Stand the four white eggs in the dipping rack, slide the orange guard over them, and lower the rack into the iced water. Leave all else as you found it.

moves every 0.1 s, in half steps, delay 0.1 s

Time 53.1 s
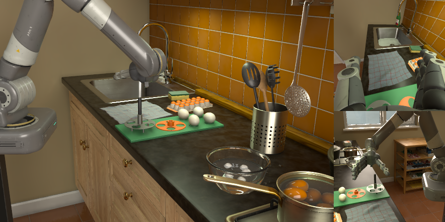C518 R475579610481535592598497521152t500408676i530590678m500590678r470590678e410494544

hold
Ri500503499r500503499
Ri500513494r500513494
Ri500520490r500520490
Ri500528483r500528483
Ri500522485r500522485
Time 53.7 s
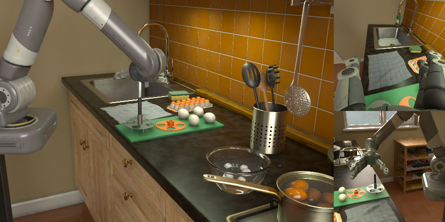C518 R475579610482535592598497521152t500407676i530615665m500590678r470615665e410494544

Ri500512491r500512491
Ri500506495r500506495
Ri500503497r500503497
hold
R500496500i500503498r500503498
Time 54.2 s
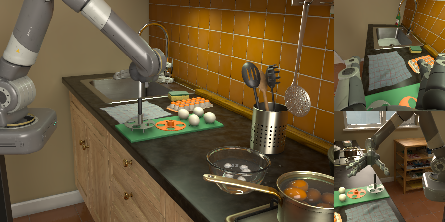C518 R475579610481535592598497521152t500407676i530622660m500590678r470622660e410494544

R500486500i500504496r500504496e500486500
R500472500i500503497r500503497e502470500
R500460500i500501499e500460500
R500452500e496458501
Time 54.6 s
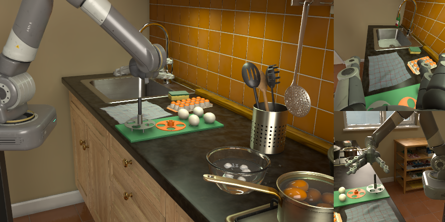C518 R475573610482535592598497521152t500407676i530625657m500590678r470625657e410489544

R500450500e494458501
R498456500e496460499
R500464500e500462500
R500464500e502462500
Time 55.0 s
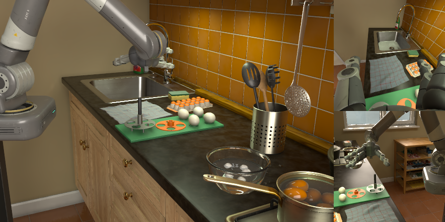C518 R475562610482535592598497521152t500407676i530625657m500590678r470625656e409479545

R500462500e502460500
R500458500e500458500
R500458500e500460498
R500462500e500460498
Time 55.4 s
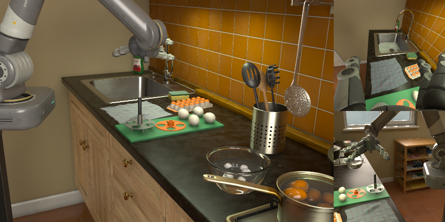C518 R475553610482535592598497521152t500407676i530625657m500590678r470625656e409470544

R500462498e500460500
R500462500e502460500
R500470500e506462499
R500482500e506474499
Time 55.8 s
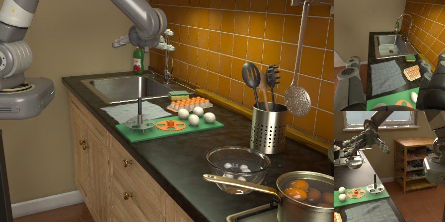C518 R475546610482535592598497521152t500407676i530625657m500590678r470625656e409462544

hold
R500500500
hold
hold
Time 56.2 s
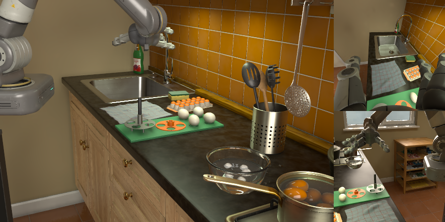C518 R475546610481535592598497521152t500407676i530625657m500590678r470625656e410460544

hold
B492500500
B478500500
B469500500
B470500500
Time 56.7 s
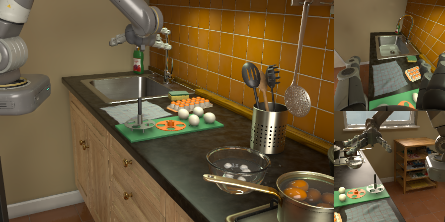C518 R466546610481535592598497521152t500407676i530625657m500590678r470625656e402461544

B482500500
hold
hold
hold
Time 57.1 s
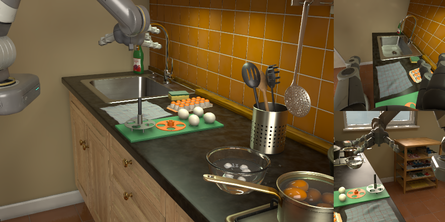C518 R463546610482535592598498521152t500407676i530625657m500590678r470625656e397460544

hold
hold
hold
R514510500496500498500t500505500m500495500
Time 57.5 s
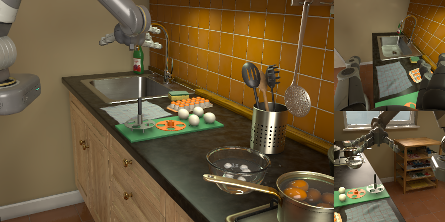C518 R463546610482536592598497521152t500408676i530625657m500590678r470625656e397460544

R530522500493498495500t500512500m500488500
R548538500487496492500m500489500
R564550500483496492500t500510499m500490499
R572556501485496492500t500508499m500490499
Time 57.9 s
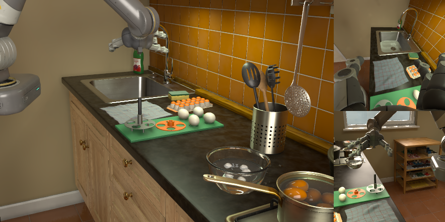C518 R474556610481546587597494524132t500421676i530625657m500576678r470625656e406465544

R575560500485496490500t500507500m500489500
R577562500485498490500t500507500m500488500
R577562500487498492500t500507500m500488500
R575564500487498492500t500507500m500488500
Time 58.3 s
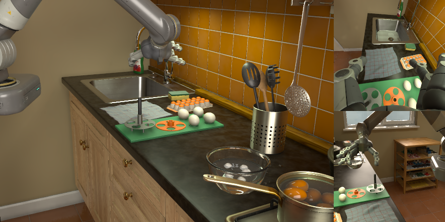C518 R489568610480554582596492528112t500428676i530625657m500563678r470625656e421476545

R575566500487498492500t500508500m500488500
R572568501487498490500t500508500m500488500
R572568501487498490500t500509500m500488500
R570570501485498492500t500509500m500488500
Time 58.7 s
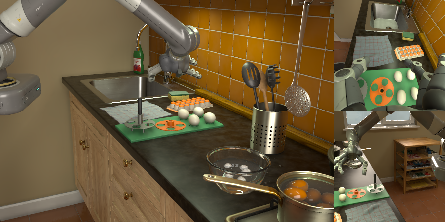C518 R506583610481563576594489532089t500436676i530625657m500549678r470625656e434489548

R567572499485498490500t500510499m500488500
R560570502485496490500t500510500m500495500
R550566500487496490500t500510500m500495500
R534554500491498493500t500511500
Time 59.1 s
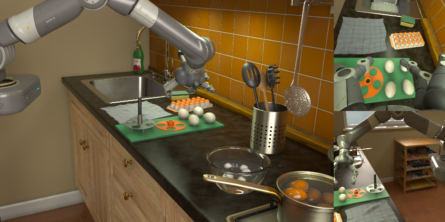C518 R519599610482571568592488537069t500447676i530625657m500539678r470625656e444504553

R520538499495500495500t500512500m500498500
R508520501t500507500
R502510500t500506499i500498502m500488498r500497503
Rt500503500i500501500m500499500r500500501
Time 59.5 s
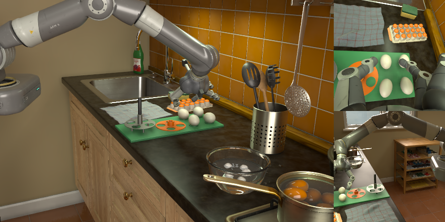C518 R522605609483573566592487537056t500457676i530624657m500535678r470625657e446509554

Rt500508499i500498501m500491498r500498502
R500500500498500500500t500503500i500500499m500506501r500501499
Ri500501499
Ri500503497
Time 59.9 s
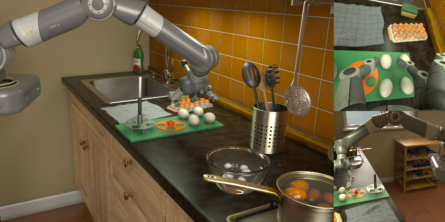C518 R522605610484574565592487537050t500461676i530620661m500534678r470623658e446509554

Ri500503497
R498502500i500505496
R496514503500494500500i500503497
R495528507500490500500
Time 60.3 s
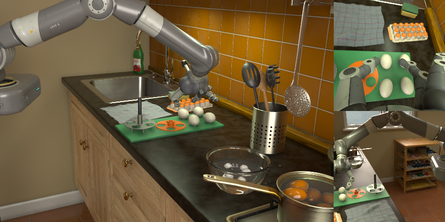C518 R521606610483574565591487539053t500461676i530621660m500537678r470623658e447510554

R495542507500492500500i500505496
R495546505i500505496m500499500
R498540502t500503500i500504496m500495499r500500499e509524507
R500530500i500503497m500496500r500502498
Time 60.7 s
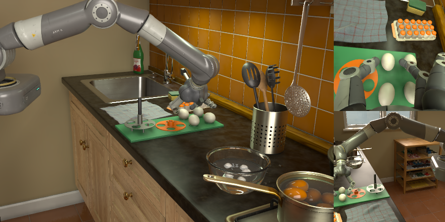C518 R521617611480574564590487542049t500462676i530623658m500535678r470622660e449516555

R500518500500498500500t500505500m500495500r500502498
R500508500t500505500m500496500
Rt500505500m500495500
Rt500504500m500495500
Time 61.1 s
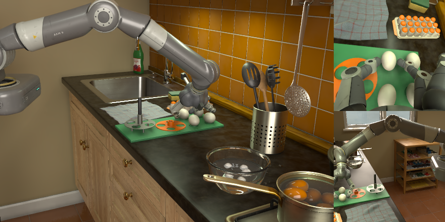C518 R521619611479574564589487543041t500467676i530625657m500530678r470621660e450518556

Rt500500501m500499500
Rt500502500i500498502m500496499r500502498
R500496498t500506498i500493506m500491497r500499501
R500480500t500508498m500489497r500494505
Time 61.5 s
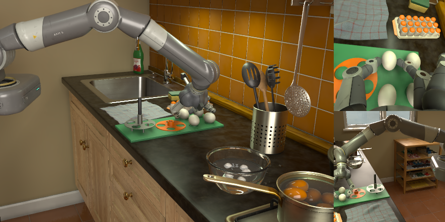C518 R521618611479574564589487543038t500467676i530623659m500528678r470620661e450518556

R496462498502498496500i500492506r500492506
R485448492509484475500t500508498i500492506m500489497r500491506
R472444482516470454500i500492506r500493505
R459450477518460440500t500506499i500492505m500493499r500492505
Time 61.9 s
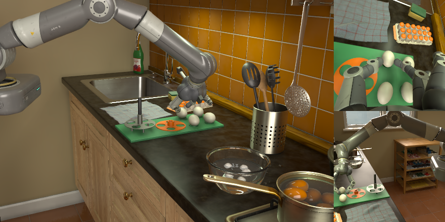C518 R516607608487572568575462554020t500475674i530612667m500518675r470610668e445505550

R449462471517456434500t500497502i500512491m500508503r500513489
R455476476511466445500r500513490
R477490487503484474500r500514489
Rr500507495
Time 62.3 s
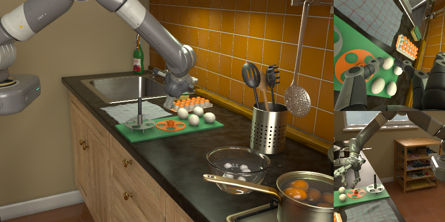C518 R509602604497571571547438563030t500472676i530622659m500525678r470621660e436492538

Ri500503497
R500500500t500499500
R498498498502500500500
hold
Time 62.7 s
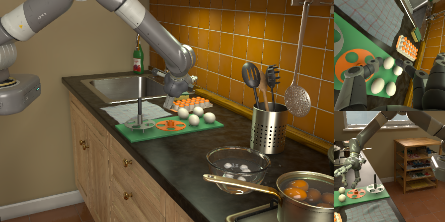C518 R509602604496570571547438563032t500471676i530622659m500526678r470625657e436493538

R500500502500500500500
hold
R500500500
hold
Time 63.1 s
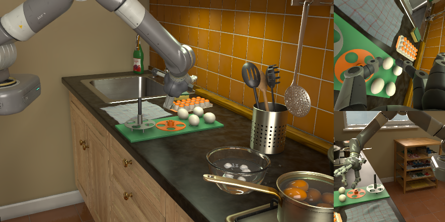C518 R509602605497570571547438563032t500471676i530622659m500526678r470625657e436493538

R502500502499502504500t500494500m500506500
R503500504498510512500t500490500m500511500
R511502511497520524500
R524506519493532537500m500506500
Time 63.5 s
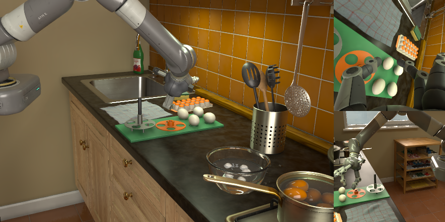C518 R511603606495571570562447558050t500463676i530622659m500536678r470625657e437494541

R531508526492538547500
R535508529490540549500
R531506524490538545500
R520504517492530533500
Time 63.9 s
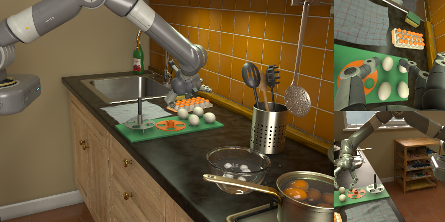C518 R518604612489573567590479538053t500461676i530622659m500537678r470625657e442501552

R511502509493520521500
R503500504496512512500
R502500502
R500500500500502500500
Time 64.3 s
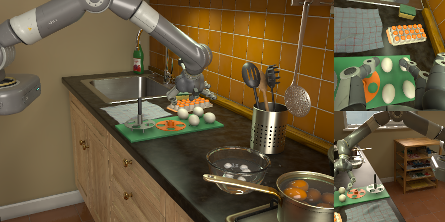C518 R519605613488574566594487532053t500461676i530622659m500537678r470625657e443503555

hold
hold
R502516498500494500500
R504534497500490500500
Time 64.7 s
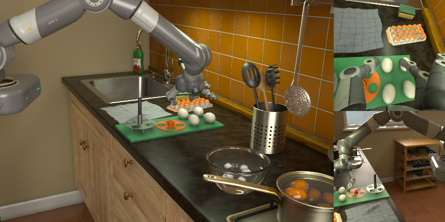C518 R519607613486574566593487534053t500461676i530622659m500537678r470625657e444505555

R504548499502492500500
R502550500t500501500i500503498
R500540500500498500500t500504499i500502499m500495499r500498502
R500528498t500504500i500502498m500497500r500499500
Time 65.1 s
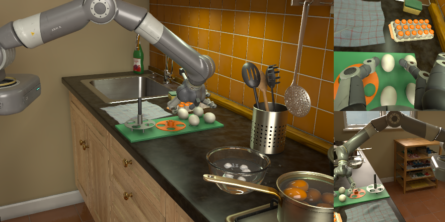C518 R520616613484573566592487537051t500462676i530624658m500536678r470625657e448513555

R500518500t500505500m500495500r500500499
R500508500t500505500m500496500r500501499
Rt500505500m500496500
Rt500505500m500496500
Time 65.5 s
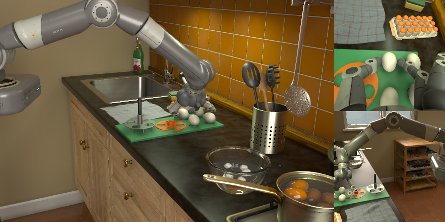C518 R520619613484573566592487537041t500467676i530622659m500531678r470625656e449515555

R500500500t500501500m500499500
Rt500503499i500501499m500495499r500497502
Rt500506498i500497502m500491497r500493506
Rt500507498i500493505m500489497r500493506
R500498500i500492506r500492506
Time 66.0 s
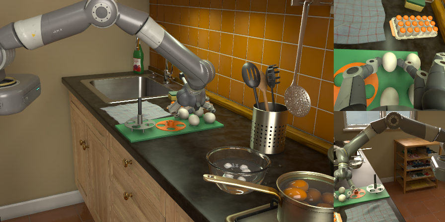C518 R520619613484574566592487537037t500469676i530616665m500529677r470619661e449515555

R500480500t500508498i500495504m500489497r500492506
R496460498501498496500i500498501r500492506
R485448490507484475500r500492505
R470446482514468453500i500499500r500492505
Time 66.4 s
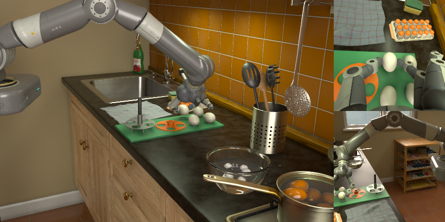C518 R519612612487573567588478541037t500469676i530609670m500529677r470610668e446507552

R459452475514458439500i500495503r500492505e455420444
R452462470513454431500i500493504r500492505e450426437
R446470467509454429500i500493504r500492504e447436427
R440474462505456430500
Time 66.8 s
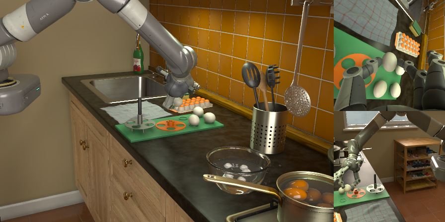C518 R508603606501570571548437561037t500469676i530603673m500529677r470600674e434491538

R438480462501458432500i500496502
R438484464499460433500i500496502r500497501
R442490468496464437500
R448494469494466441500
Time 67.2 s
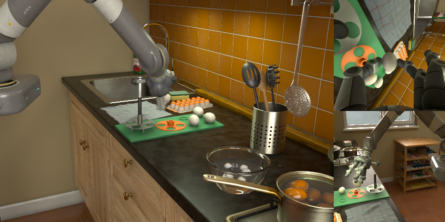C518 R494599597517566573485429569037t500469676i530598675m500529677r470595676e421482519

R451496472491468444500
R459500477490472450500
R464506481489476458500e465528415
R468508482489478460500e465550399
